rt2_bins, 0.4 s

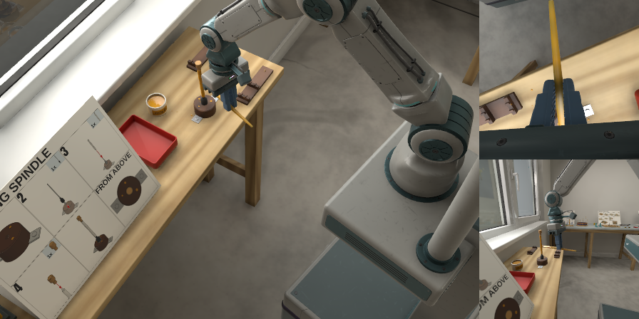R 533 127 114, -13 2 -99, 13 99 1, 9. Base. Camera -137 807 1276, 38 -41 -83, -74 -68 -1

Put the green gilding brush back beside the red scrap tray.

0 128 128 133 128 128 128 255 128 128 128
